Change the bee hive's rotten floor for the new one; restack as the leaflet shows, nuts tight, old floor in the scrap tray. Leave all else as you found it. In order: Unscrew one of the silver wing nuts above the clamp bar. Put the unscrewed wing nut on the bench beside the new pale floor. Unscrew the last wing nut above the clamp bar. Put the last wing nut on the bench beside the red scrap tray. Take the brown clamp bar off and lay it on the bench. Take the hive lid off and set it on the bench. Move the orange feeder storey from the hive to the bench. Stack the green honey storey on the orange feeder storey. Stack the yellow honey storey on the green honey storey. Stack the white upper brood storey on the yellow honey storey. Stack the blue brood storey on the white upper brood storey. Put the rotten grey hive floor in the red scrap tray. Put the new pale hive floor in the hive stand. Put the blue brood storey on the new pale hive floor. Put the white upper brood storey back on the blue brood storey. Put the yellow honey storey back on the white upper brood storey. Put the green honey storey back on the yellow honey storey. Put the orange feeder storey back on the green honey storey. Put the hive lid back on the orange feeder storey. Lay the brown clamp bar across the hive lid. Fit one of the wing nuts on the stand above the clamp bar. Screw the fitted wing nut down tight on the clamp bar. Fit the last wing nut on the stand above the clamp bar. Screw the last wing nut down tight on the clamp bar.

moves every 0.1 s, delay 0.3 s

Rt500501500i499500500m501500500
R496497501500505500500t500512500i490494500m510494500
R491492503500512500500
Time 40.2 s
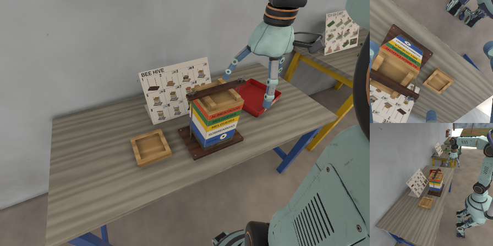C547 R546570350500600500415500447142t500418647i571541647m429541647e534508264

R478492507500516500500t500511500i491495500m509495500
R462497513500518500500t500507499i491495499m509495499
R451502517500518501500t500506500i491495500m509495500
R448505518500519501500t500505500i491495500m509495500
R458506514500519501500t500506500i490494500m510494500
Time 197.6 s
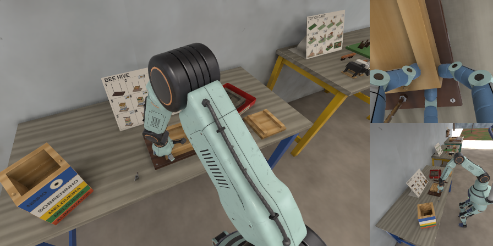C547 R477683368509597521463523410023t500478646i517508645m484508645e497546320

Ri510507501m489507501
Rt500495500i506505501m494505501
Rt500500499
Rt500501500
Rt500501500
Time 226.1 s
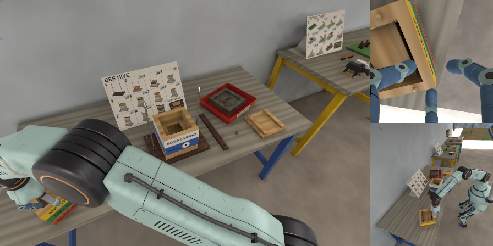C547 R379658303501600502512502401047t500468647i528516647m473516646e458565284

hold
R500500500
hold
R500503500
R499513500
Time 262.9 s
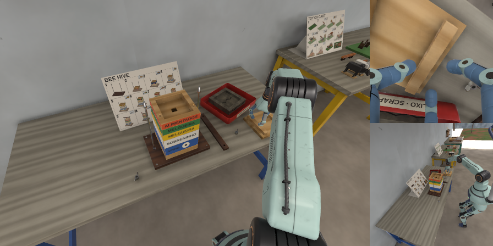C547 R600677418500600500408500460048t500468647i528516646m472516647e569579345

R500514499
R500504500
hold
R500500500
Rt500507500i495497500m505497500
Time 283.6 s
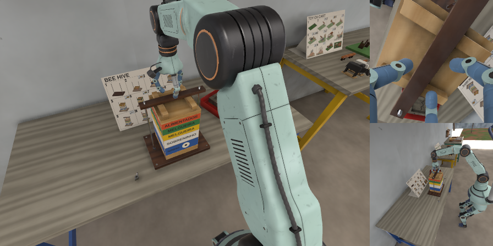C547 R484606390503600498458503591056t500464646i531518647m469518646e516528312

R469511449500485500500
R471524453499485500500
R474534457499485501500
R477542462500485501500
R479548468500484501500
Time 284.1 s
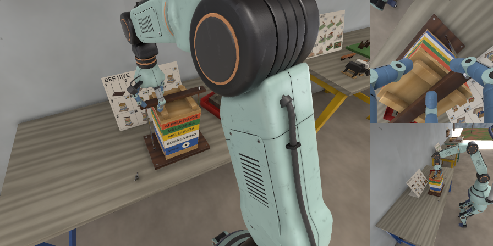C547 R468607366503600499437503577056t500464646i531518647m469518646e514520297

R480552475499484501500
R480555482499484501500
R481557488500484501500
R481559492500484502500
R482559495500483502500
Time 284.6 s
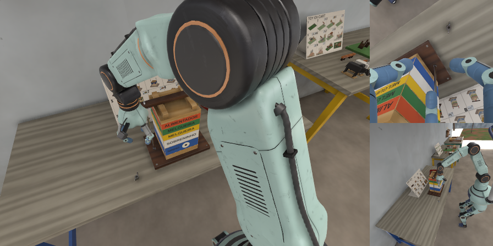C547 R456633348503600499417502556056t500464646i531518647m469518646e505524298

R483559496500483501500
R485558497501483501500
R487554498501484502500
R491544499500488502500
R495531500500492501500
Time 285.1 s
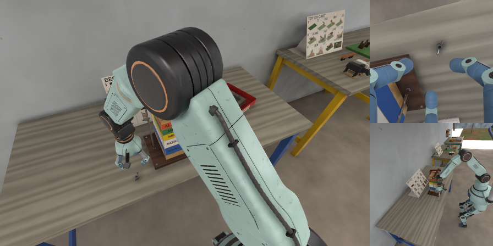C547 R446665344502600499404502527056t500464646i531518647m469518646e490540307

R498516500
hold
hold
hold
hold
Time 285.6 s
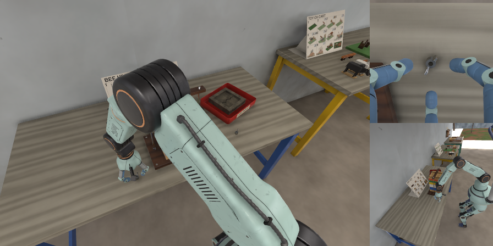C547 R443683343500600500401500511056t500464646i531518647m469518646e484550311

R500511500500501500500t500507500i494496500m506497500
R500521500500502500500t500502500i496498499m503498499
R500522501t500512497i484491495m515491495
R500517501500501500500t500504500i496498500m504498500
R501512500i498499501m502499501
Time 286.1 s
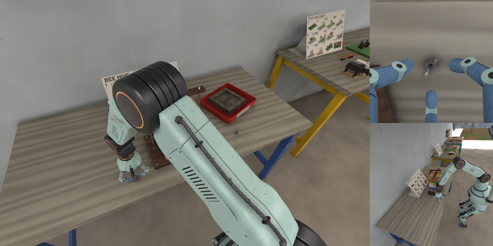C547 R443687343500600500401500512048t500468646i528516647m472516646e482553313

R500507500t500501502i502501503m499501503
Rt500508498i490494497m509494497
Rt500502500i499499500m501499500
hold
hold
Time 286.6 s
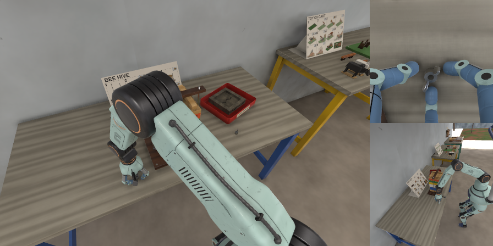C547 R443693344500600500401500513034t500474646i522512646m479512646e480557314

R500500500i503502501
R500503500501501500500
R500505500t500499501
R500500500500499500500
R500500500499499500500i502502501
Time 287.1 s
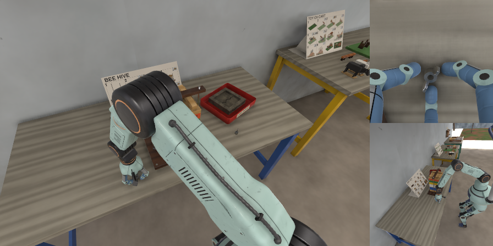C547 R443693344500600500401500514034t500475646i521512646m478512646e480557314

Ri501501501
hold
hold
hold
Rt500505500i495497500m503498501
R500500500
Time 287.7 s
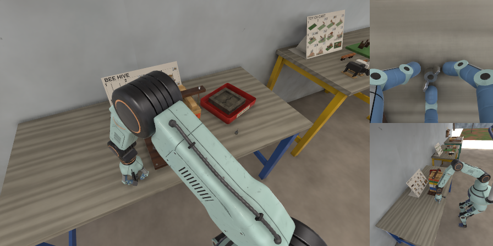C547 R443692344500600500401500513035t500474647i522513647m478512646e480557314

Rt500506500m504498501
Rt500506500i495497500m505497500
Rt500505500i495497500m505497500
Rt500506500i495497500m506497500
Rt500506500i495497500m506497500
Rt500501499i495497499m506497499
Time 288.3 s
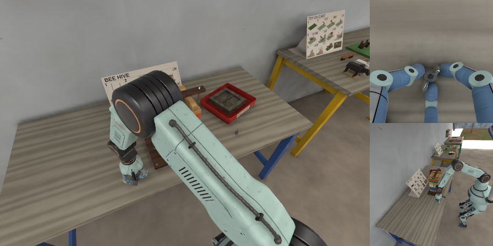C547 R443692344500600500401500513021t500483647i516509647m483509647e480557314

Rt500504498i496497498m504497498
Rt500509495i490493494m509494494
Rt500514493i485490490m513491491
Rt500515492i484489489m515491490
Ri485490490m513491491
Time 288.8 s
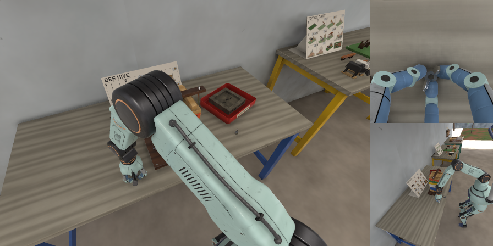C547 R443692344500600500401500513014t500484647i513508647m488508647e480557314

Rt500514493
Rm513492492
hold
Rt500511495i490490493m509495495
Rt500510496i491491494m508495496
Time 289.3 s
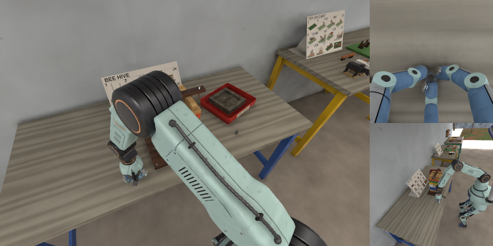C547 R443692344500600500401500513012t500485646i512508646m489506645e480557314

Ri491490494
hold
hold
hold
R500496500t500512494i490490493m509493495
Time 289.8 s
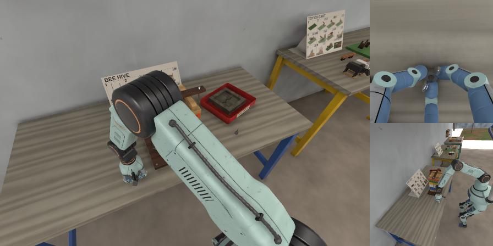C547 R443692344500600500401500513013t500485647i512507646m488507646e480557314

R500487500
R500475501
R501464503500499500500i489489493
R501456506500498500500t500513494
R501448509500497500500t500514493i487488491m511492493
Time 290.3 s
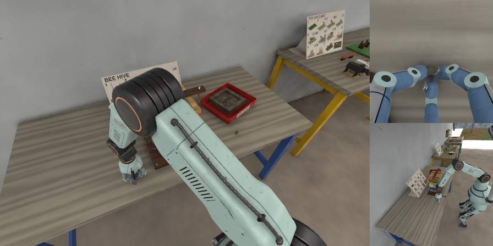C547 R443687344500600500401500513012t500485647i512507646m488507646e482552312

R501444512500496499500t500515492i486487490m512491492
R501443514500496499500
R501444516499496500500m511491493
R503444517499497500500
R504445518500497499500
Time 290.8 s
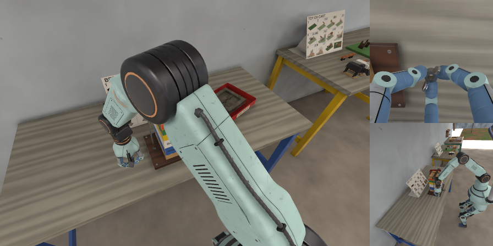C547 R443659349500600501400500507012t500485647i512507646m489507645e492537306

R504445519500497499500
R504446520500498500500
R505446521500498500500
R507447522500498500500
R511449525500498499500
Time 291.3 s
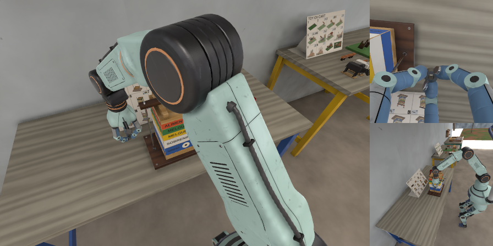C547 R445628359500600500400500502012t500485647i512507646m489506645e501529303

R516456527500497499500i487486490m510492494
R522469529
R524482528500498500500
R522494523
R516500516
